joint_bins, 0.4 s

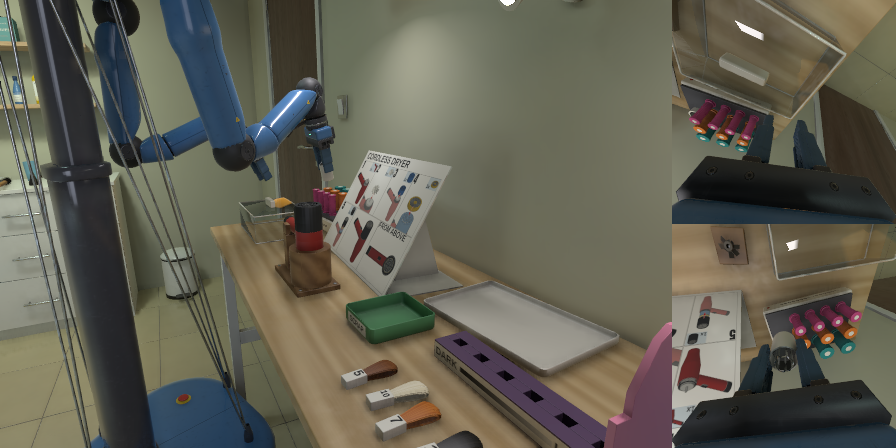R joints -12 9 113 -2 -108 29, 507 -128 217, 24 3 -97, 28 95 10, 35. L joints -16 -10 123 -1 -88 12, 444 119 174, 41 -9 -91, 7 100 -7, 30. Torso joints 785. Base. Camera -310 -1094 377, 64 72 -26, 74 -67 -3

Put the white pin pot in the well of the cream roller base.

131 144 99 123 130 180 84 127 128 128 128 128 129 82 128 128 128 128
